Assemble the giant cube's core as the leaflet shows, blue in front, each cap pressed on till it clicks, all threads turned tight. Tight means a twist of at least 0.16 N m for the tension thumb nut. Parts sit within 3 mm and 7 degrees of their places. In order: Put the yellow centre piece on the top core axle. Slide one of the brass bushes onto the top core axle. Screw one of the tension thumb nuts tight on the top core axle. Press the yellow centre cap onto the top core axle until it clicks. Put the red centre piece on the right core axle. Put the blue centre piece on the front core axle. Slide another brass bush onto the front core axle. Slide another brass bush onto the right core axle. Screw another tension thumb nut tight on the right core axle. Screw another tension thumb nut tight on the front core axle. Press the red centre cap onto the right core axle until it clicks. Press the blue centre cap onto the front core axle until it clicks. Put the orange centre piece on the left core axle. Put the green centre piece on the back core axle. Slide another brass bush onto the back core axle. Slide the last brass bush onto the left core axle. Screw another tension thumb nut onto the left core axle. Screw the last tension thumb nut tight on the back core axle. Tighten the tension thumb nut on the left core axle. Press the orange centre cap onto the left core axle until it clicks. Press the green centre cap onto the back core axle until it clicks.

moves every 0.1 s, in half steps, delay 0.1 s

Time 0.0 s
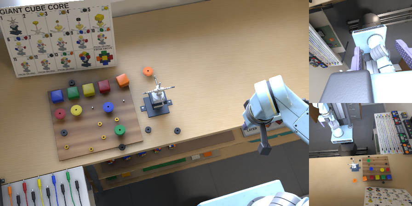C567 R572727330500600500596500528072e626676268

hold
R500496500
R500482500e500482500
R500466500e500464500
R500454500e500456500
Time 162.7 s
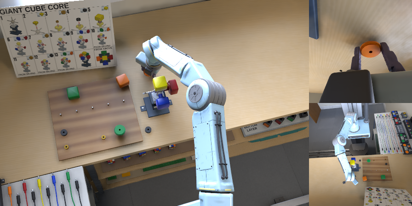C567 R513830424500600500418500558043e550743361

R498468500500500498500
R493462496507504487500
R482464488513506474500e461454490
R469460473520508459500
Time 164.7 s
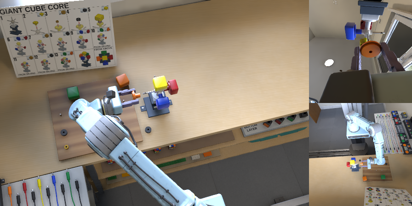C567 R498796379597500526475526593043e477732323

hold
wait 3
R505498503
R511494504
R513494505
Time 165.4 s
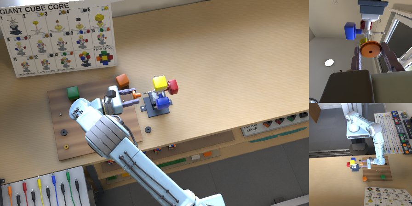C567 R498796379597500526475526593043e477732324

R511498504
R511500504
R512500502
R510500502
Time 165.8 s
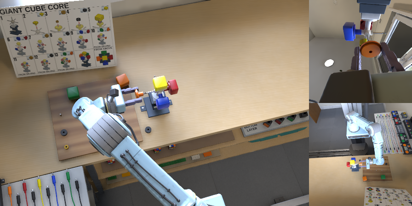C567 R501795380597500526475526593043e478731325

hold
hold
R509498498500494500500e511484504
R515498497500490502500
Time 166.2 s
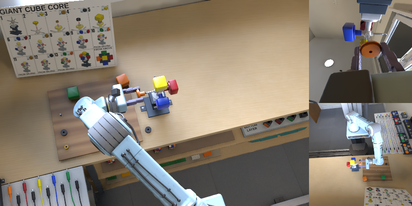C567 R502795380596500526475526593043e479730325

R518498500500492502500
R516500499500500500500
R512500500500508498500
R506502501500514498500
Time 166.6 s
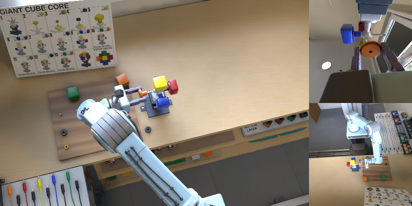C567 R504795381595501531470526592043e481727326

R502502500500510498500
hold
R500500500
hold
R502500500
R513500505
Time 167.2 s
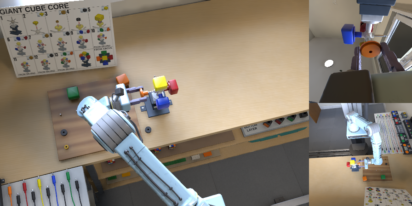C567 R505795381597500526475526593043e481729327

R527500507
R531500508
R525500505
R514500503
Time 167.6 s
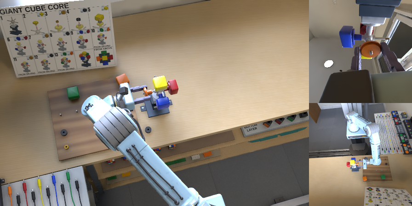C567 R509795383597500526475526593043e483728329

hold
hold
R502502500500502500510
R502502500500502500508
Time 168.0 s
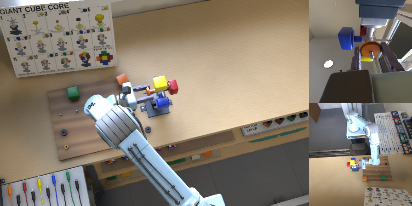C567 R511795383597500526475526593043e484728329

hold
R500498500
R498498500
R495498497
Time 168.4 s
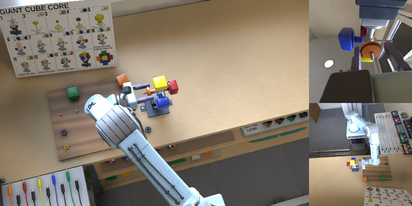C567 R511795383597500525476526594051e484728329

R487500491
R480500490
R471500490
R468506485505510505500
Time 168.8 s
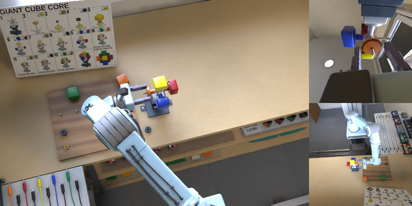C567 R507795381597500525476526594051e482728327

R464516474510522512500
R455530460513534517500
R446542446516544520500e493542505
R439550437520550524500
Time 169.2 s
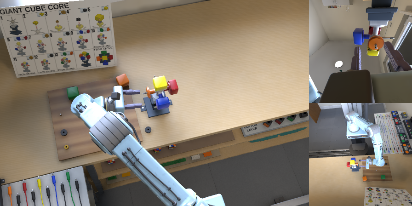C567 R499799374599508507492517598051e479733326

R440554435521552527500
R440556435522552525500
R443556440520550524500
R451550449516544522500
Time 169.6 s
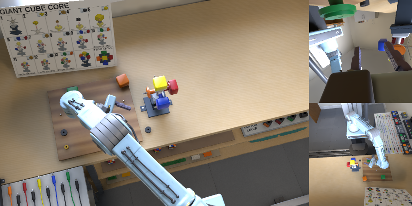C567 R486811360592528473527504596051e479741328

R465538462513536517500
R476528475510526512500
R490516490506516509500
R496508497
